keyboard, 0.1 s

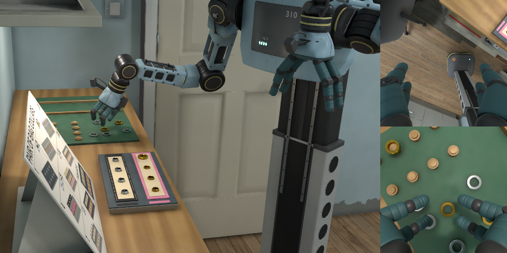R -276 594 1653, -40 91 10, 27 2 96, 38, tips 19 -27 112, 19 27 112, -19 27 112, -19 -28 112. L 250 284 1007, 0 100 0, -72 0 70, 112, tips 19 66 131, 19 -66 131, -19 -66 131, -19 66 131. Base. Camera 1494, 2 34 94, 100 -5 0

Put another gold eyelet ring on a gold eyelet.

-
